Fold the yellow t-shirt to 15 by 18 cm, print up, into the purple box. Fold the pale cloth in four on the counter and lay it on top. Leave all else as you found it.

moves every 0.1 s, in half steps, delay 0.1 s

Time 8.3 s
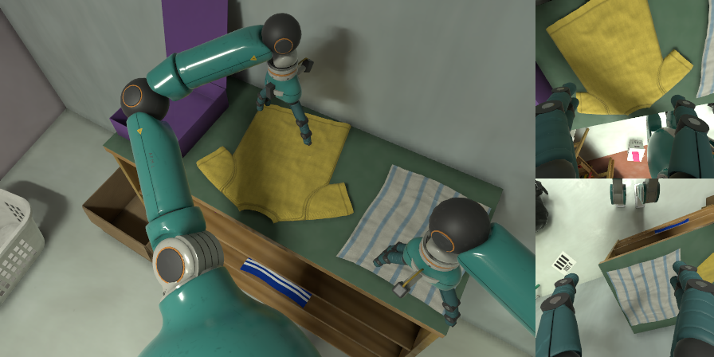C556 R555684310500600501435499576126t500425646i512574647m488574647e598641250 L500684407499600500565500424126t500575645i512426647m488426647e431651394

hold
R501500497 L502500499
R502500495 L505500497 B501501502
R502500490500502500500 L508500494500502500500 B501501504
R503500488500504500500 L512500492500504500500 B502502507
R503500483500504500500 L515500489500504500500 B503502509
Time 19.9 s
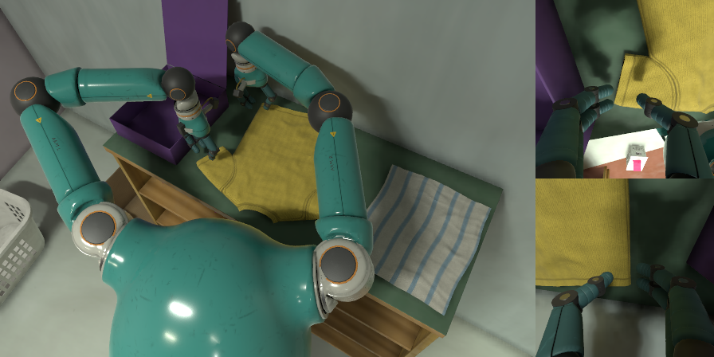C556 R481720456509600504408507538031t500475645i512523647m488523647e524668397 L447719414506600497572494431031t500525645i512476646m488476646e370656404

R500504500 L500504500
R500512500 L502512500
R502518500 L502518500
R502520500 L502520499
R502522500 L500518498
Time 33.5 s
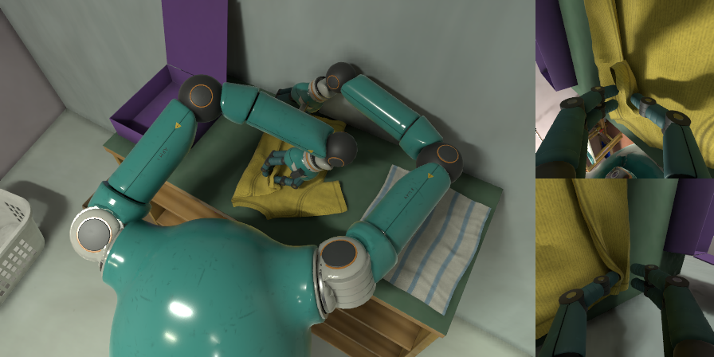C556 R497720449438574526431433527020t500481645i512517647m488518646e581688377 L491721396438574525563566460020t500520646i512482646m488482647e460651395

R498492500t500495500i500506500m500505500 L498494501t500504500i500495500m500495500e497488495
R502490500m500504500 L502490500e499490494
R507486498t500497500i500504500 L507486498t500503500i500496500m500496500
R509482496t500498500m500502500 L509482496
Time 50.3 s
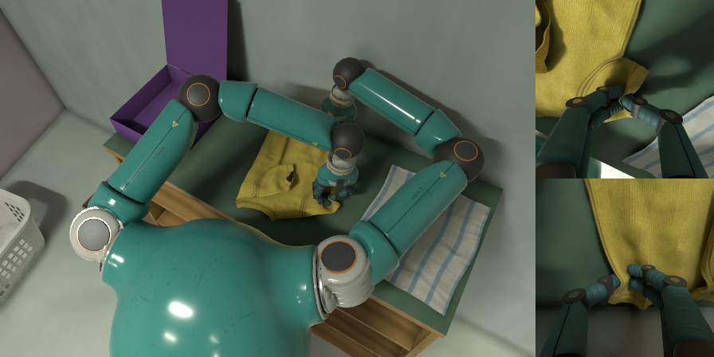C556 R531725431489599508408487536008t500489643i512513645m488515646e586677370 L526726380494600503600506500000t500504641i512492645m488493644e460651395

R502508500500500502500t500488505i500508503m500504502
Rt500488504
R502512499500500500500t500488504i500505501m500499500
Rt500487504m500498499
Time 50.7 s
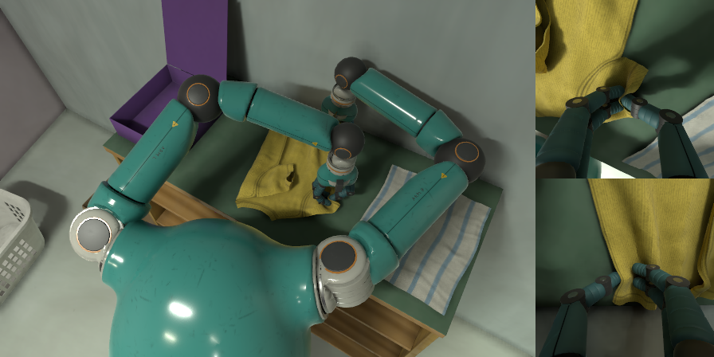C556 R531725431488599508408486536015t500486644i512519648m488519648e587677370 L526726380494600503600506500000t500504641i512492645m488493644e460651395

Ri500501500
R504512499t500486504m500498499
Rt500486505i500499500
Rt500494503i500498499
R504512499500500502500t500506499i500490497m500493498
R504510499501500504500t500516493i500483493m500486494
R502508499501500506500t500524487i500477490m500479491
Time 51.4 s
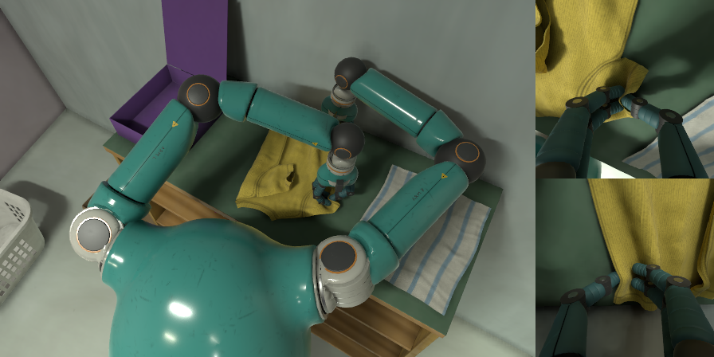C556 R531725431488599509408485537008t500489644i512514646m488513646e587677369 L527726380493600503600507500000t500504641i512492645m488493644e460651395

R500504500502500507500t500522487i500481491m500481491
R500502500503500505500t500518489m500484493
R498504500503498505500
R498506501501498504500t500518489m500484493
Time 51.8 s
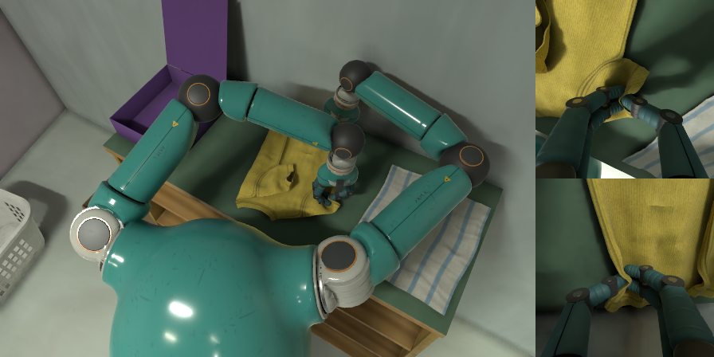C556 R531726431484598510409481536000t500496641i512507643m488507643e589678368 L527726380493600502600507500000t500504641i512492645m488493644e460651395

R500506502501500504500i500485493
R500506502502500507500
hold
hold
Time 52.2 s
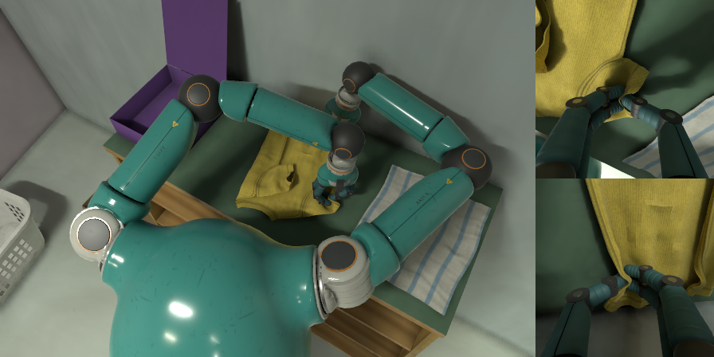C556 R531726431480597512409477535000t500496641i512507643m488507643e590678367 L527726380494600503600506500000t500504641i512492645m488493644e460651395

Ri500484493
hold
Rt500519489
hold
R498508500
Rm500483492
hold
R500506500
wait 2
R498504500t500520488i500484492 L500496502499500498500
R498500501499500496500 L500492502
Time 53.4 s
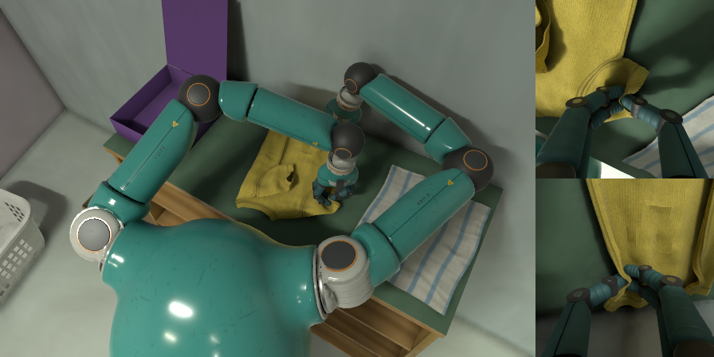C556 R531726431479597512409476535000t500496641i512507644m488507644e590678366 L527726380494600502600506500000t500504641i512492645m488493644e459651395

R498498501498500493500 L500488502499500496500
R498494501496500493500 L498484501499502496500
R498490501496502493500 L496482501497502495500
R498488501496502491500i500483492 L496482501497502495500
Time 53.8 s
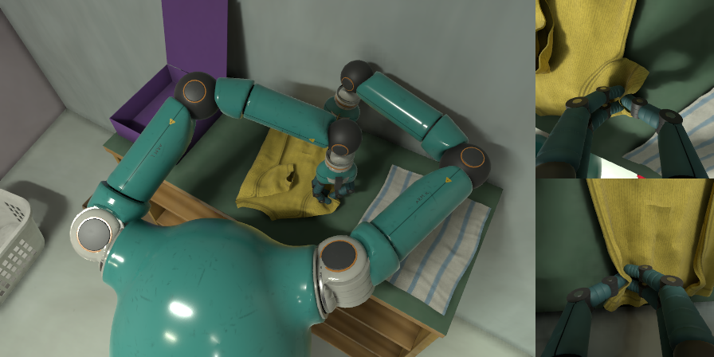C556 R530725431483598510409481536000t500496642i512507644m488507644e588677369 L526724381497600501600503499000t500504641i512492645m488493644e457650396

R496488501496500491500 L495480503498500493500
R496488501496500491500 L493478502498502493500
R493486502497500489500 L491478504498502493500
R493486502497500489500 L491478504498502493500
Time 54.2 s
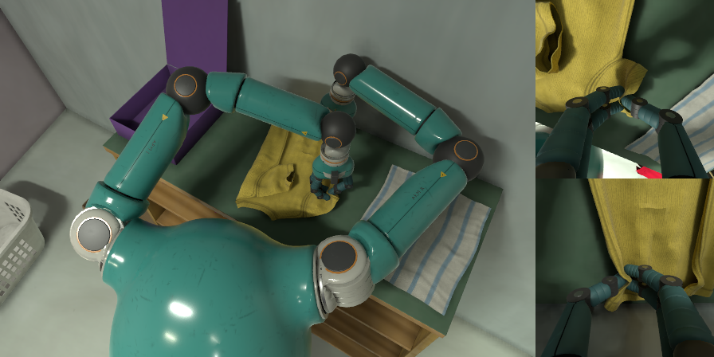C556 R530722431490599507408488537000t500495642i512506644m488507644e584675372 L525719381501600499600499498000t500504641i512492645m488493644e452647399

R493486502495500488500 L491476504498502493500
R493486504495502486500 L489476503496502491500
R491486504495502486500 L484476506496502491500
R489486503493500486500 L482476508496504491500
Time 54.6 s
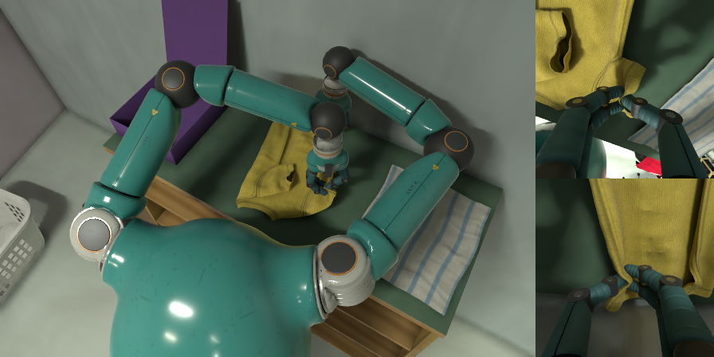C556 R528719432499600504407498538000t500496642i512506644m488507644e579673377 L523714382507600497600492497000t500504641i512492645m488493644e446645401

R486486505493500486500 L477476509497506489500
R484486508494500484500 L471474511495506486500
R481486510494500484500e456478528 L464474514495506486500
R479486509492500484500e452474528 L461474517495506486500
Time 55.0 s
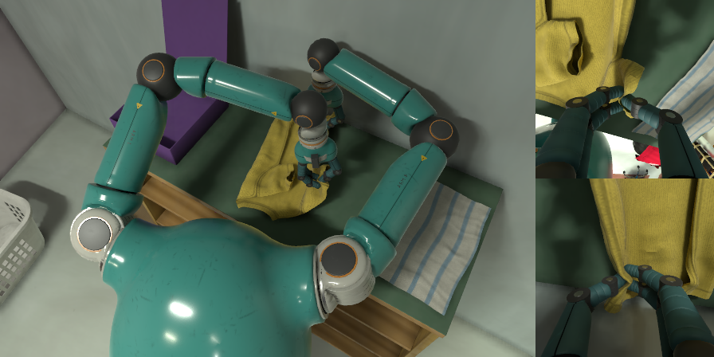C556 R526717433509600499408508538000t500496642i512506644m488507644e574671381 L519709384515599494599485494000t500504641i512492645m488493644e438644405

R480486507492500484500e453474524 L458476519495506486500
R480490507494500484500e454476522 L456480518495506486500
R482494508493500486500e454480522 L459488517497506487500
R482496508493502486500m500482491e457482516 L461494515497506487500
